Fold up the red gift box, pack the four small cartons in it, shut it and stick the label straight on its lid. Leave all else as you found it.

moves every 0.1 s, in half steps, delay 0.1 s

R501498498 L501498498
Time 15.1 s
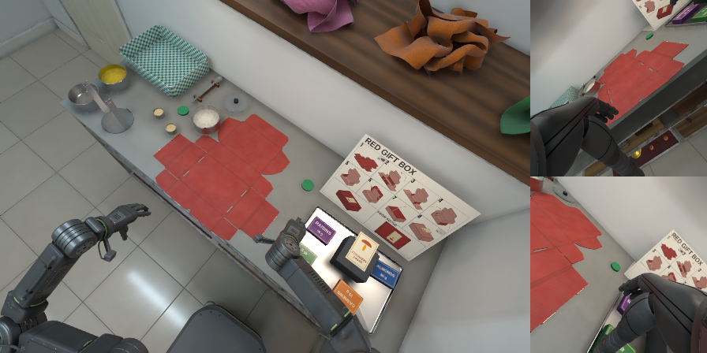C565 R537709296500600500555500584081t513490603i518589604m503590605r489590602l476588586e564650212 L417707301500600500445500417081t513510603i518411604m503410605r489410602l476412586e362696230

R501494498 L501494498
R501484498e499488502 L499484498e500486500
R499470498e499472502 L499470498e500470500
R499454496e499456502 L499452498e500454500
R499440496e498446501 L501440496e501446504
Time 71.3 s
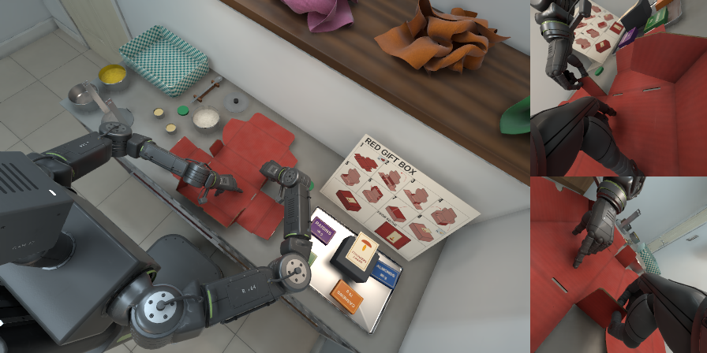C565 R522724353505597524420489559000t514529591i516541591m505537559r492534552l483533547e531671259 L486738340500600500401500484062t513512603i514410604m505463563r492466556l482467551e394689367

R468484456509500493500t502511494r500500498l500500498 Lt504494502i501501500
R466488453511500494500m500500497r500500498 Lt504493502
R463494450512500493500
R462504448512498493500i502490492m500500498r500500498l500501498 Lt503492502i499500499
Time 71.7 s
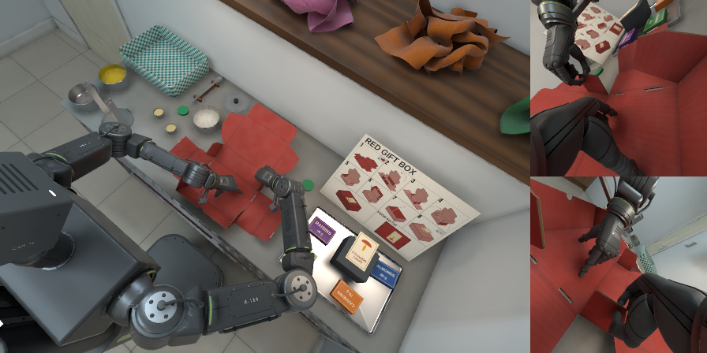C565 R518722346509595530420489558000t513530591i516541592m506537556r492534550l482533546e533670249 L486738340501600500401501484062t514512603i515412604m505463563r492466556l482467551e394689367

R462512448511498491500m500500498 Li498499499
R465520451509498493500
R467528455509500493500i502490492m500500498r500501498l500501499 Li498499499
R470532462511500494500 Lt503491502i498499499
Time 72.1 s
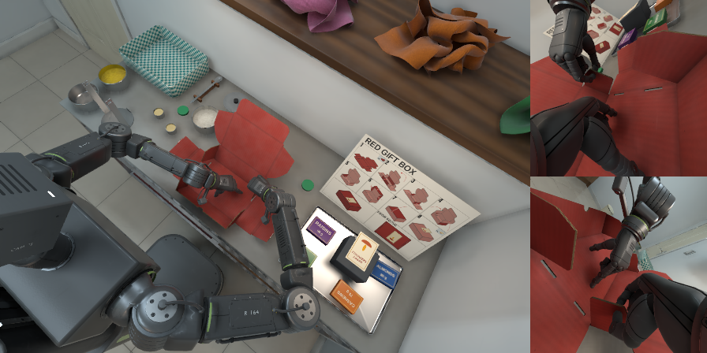C565 R512724339513592536419489557000t513530590i517541592m506537554r492534549l482534544e533670240 L486738340500600500401501484062t513512603i514412604m505463563r492466556l482467551e394689367

R475534468509500495500e497506470
R482532476506500495500e497504480 Lt503492502i498499499
R488530484t503510496m500501499r500501499l500500499e499504488 Lt503494501i498499499
R493522491 Lt502495501
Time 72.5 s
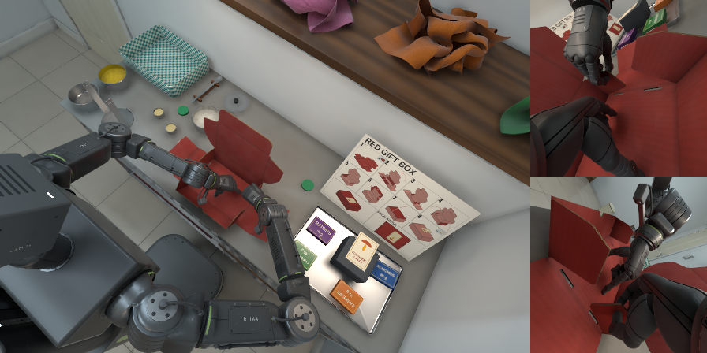C565 R509728334516590540419489557000t513530590i516541591m506537553r492535547l482535543e533670235 L486738340500600500401500484061t513511603i514411604m505463563r492466556l482467551e394689367

hold
Li497500499
hold
Lt502495501
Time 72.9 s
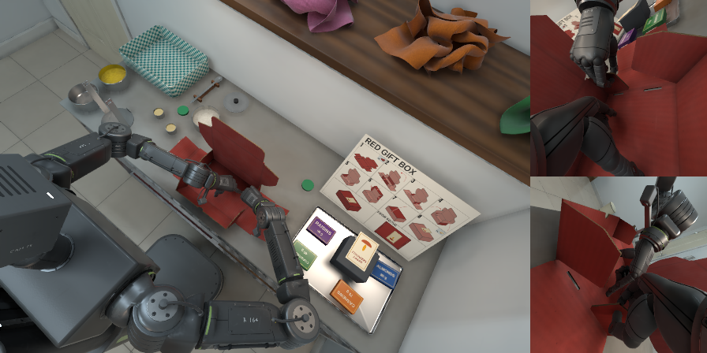C565 R508729333516590540418489557000t514530590i516541591m506538553r492536547l482535542e533671235 L486738340500600500401500484062t513511603i513411604m505463563r492466556l482467551e394689367

Li498499499
Li498498498
hold
Li498498498
Li498498498
Li498497498
Rt503509497i502489492 Li498497498
Li498497498
Li498497498
Lt503495501i498497498
Li498496498
hold
hold
Li498497498
hold
Li499498498
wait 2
Lt502495501
hold
Rt503510497i502489491 Li500497498
Li500498498
hold
Lt501495500
hold
Lt501495501
Lt501494502
hold
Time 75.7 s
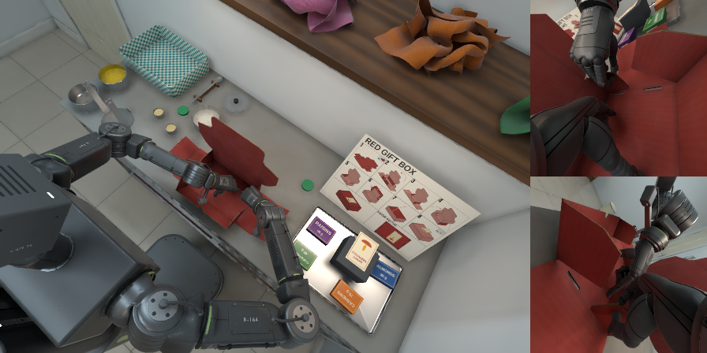C565 R508729333516590540418489557000t514529590i517541591m506538553r492536547l482535542e533671235 L486738340500600500401500484063t513512602i513410603m505463563r492466556l482467551e394689367

Lt501493502
hold
Li500497498
hold
hold
Lt500494501
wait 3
Lt500495500e491516489
Le485536474
L500512503t500495501e479554460
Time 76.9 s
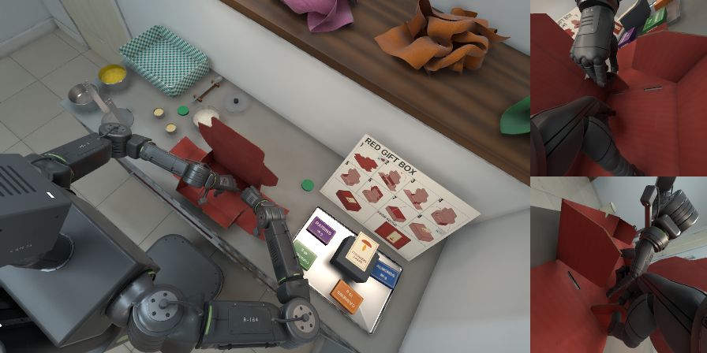C565 R508729333516590540418489557000t514529590i517541591m506538553r492536547l482535542e533670235 L486738340500600500401500484063t513512601i513409603m505463563r492466556l482467551e394690366

Le480560452
Rt504509497 Lt500494502
L498512504t500493502e489530476
hold
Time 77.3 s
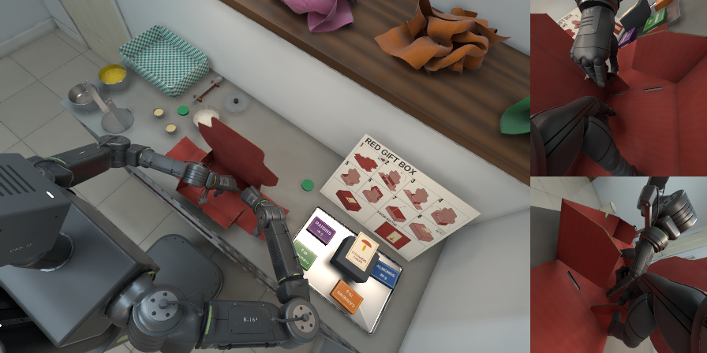C565 R508730333516590540418489557000t515529590i517541591m506538553r492536547l482535542e533670235 L486738340500600500401500484063t513512602i513409603m505463563r492466556l482467551e392697360

hold
Li499498498
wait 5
R502508503 L481480512501506494500
R505510503 L463446521501510492500
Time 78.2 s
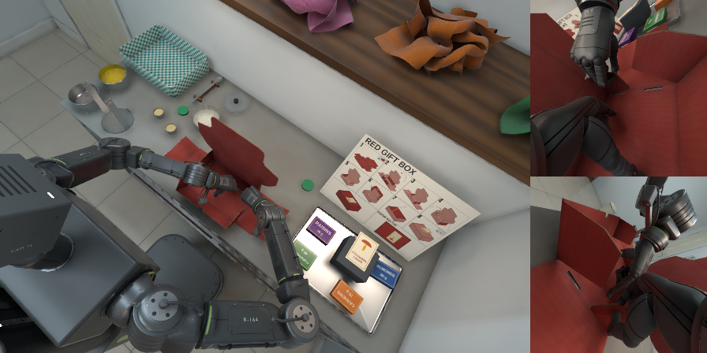C565 R508730333516590540418489557000t515529591i517541591m506538553r492536547l482535542e533671235 L486738340500600500401500484063t513511602i513409603m505463563r492466556l482467551e391698360

R504510505500500500500 L450410527502516486500
L443392524502522483500t500502501i501500500
L442404520504528479500t500504500i501501500
L444428516506532475500t500504500
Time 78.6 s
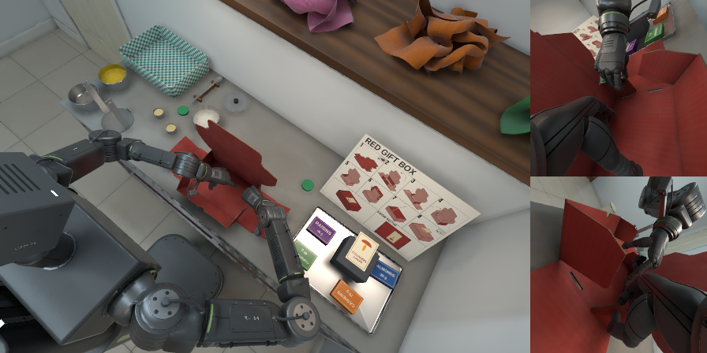C565 R509730334516590540418489557000t515529591i517541591m506538553r492536547l482535542e533671235 L479724344507600501401507493058t513507604i512411604m505463563r492466556l482467551e380692367

L448456515506534472500
L451472513507536469500
L453482511507536469500
L455484510507536469500
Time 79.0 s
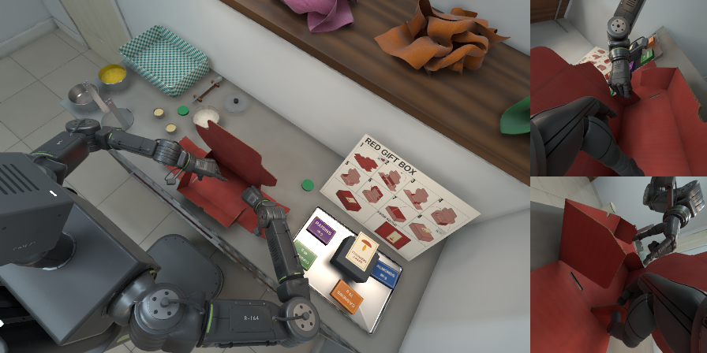C565 R509731334516590540418489557000t515529591i517541591m506538553r492536547l482535542e533671235 L471717347523597502404523513059t513510603i513414605m505463563r492466556l482467551e365686370

L456486509507536469500
L457486510507536469500
L456486509507536469500
L456486512507534469500
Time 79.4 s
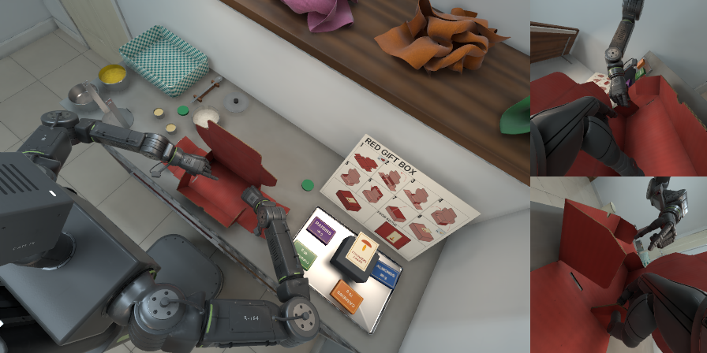C565 R509731334516590540418489557000t515529591i517541591m506538553r492536547l482535542e533671235 L464714348540592499414538534059t513510603i513414605m505463563r492466556l482467551e353677372

L457488513508532471500e454450503
L460488516508532471500e457482488
L460488514507534469500e459512474
L460486511507534469500
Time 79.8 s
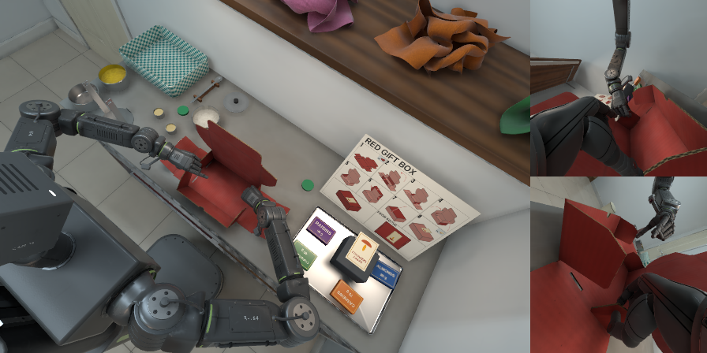C565 R509731334516590540418489557000t515529591i517541591m506538553r492536547l482535542e533671235 L456712351555583493432550553059t513510603i513414605m505463563r492466556l482467551e345672370

L472488507504524476500
L486492501502514486500
L496496501
hold
